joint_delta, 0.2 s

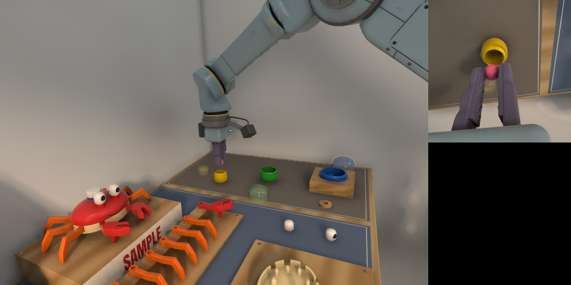R joints 12 45 -7 76 -13 70 -40, 645 -175 61, 0 0 -100, 0 100 0, 17. Torso joints 396. Camera 347 394 303, 45 -84 -29, -89 -46 -6

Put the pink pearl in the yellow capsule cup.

R500504501505504489503498
